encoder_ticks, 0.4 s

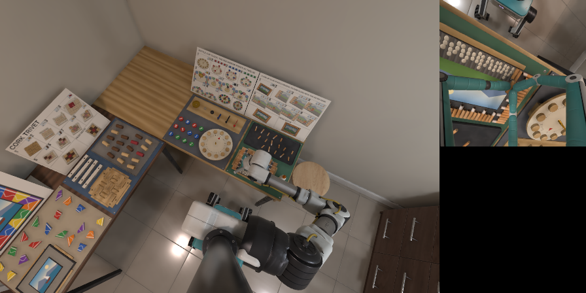R joints 40 35 -84 123 42 -77 1, 363 25 20, 3 25 -97, 9 96 25, 3, tips 0 -11 167, 5 4 167, -5 4 168. Torso joints 485. Camera 27 15 1179, 33 15 -93, 39 -92 0
2500,2441,1087,3448,2525,1168,2058,3,0,-11,167,5,4,167,-5,4,168,485

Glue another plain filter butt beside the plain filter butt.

2466,2444,1073,3424,2492,1214,2046,0,0,-8,165,1,1,165,-1,0,165,485
